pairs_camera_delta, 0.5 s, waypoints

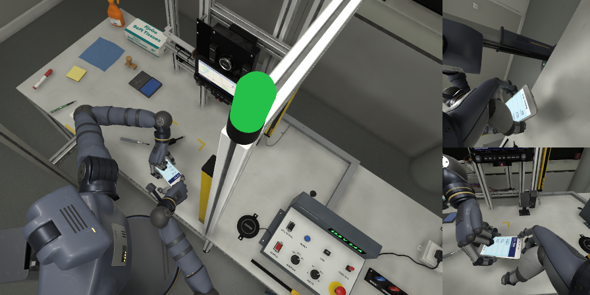R -206 146 1175, -42 -14 89, 83 -47 32, 62, tips 15 -4 125, 16 103 124, 6 44 74, -10 40 66, -22 39 60. L -236 89 1227, 36 67 65, 65 -68 33, 60, tips 10 -10 124, 24 -84 125, 7 -87 126, -10 -43 56, -22 -41 51. Camera 1317, 8 -39 -92

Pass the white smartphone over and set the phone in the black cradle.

R: position x=+5 y=+78 z=-18 rotation rx=-3.9 ry=+2.7 rz=+12.9 grip=-3 thumb thumb_x=+0 thumb_y=+0 thumb_z=+0 index index_x=-1 index_y=-6 index_z=+1 middle middle_x=+0 middle_y=+0 middle_z=-1 ring ring_x=+0 ring_y=+0 ring_z=+0 little little_x=+0 little_y=+0 little_z=+0 | L: position x=+24 y=-26 z=-4 rotation rx=+5.1 ry=+3.2 rz=-20.6 grip=-18 thumb thumb_x=+8 thumb_y=-21 thumb_z=-2 index index_x=-2 index_y=+13 index_z=-1 middle middle_x=-1 middle_y=+14 middle_z=-2 ring ring_x=+0 ring_y=+0 ring_z=+0 little little_x=+0 little_y=+0 little_z=+0
